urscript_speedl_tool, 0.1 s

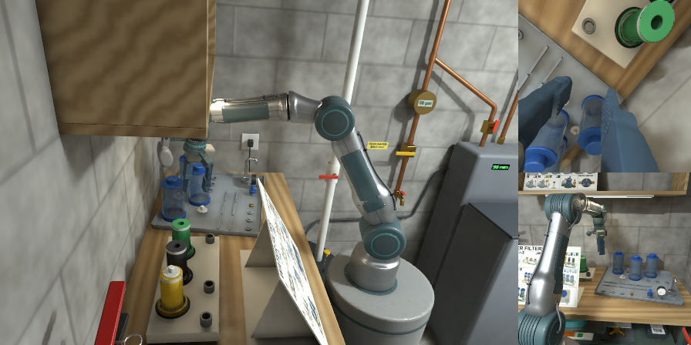R -187 533 990, -15 99 1, -91 -14 -40, 46. Base. Camera 720, 3 42 91, 100 -7 0

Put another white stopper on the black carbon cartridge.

speedl(in_tool([-0.233, -0.122, 0.003, 0.13, 0.13, -1.03]), a=5)
rq_move(114)
set_base([0.000, 0.000, 0.00])
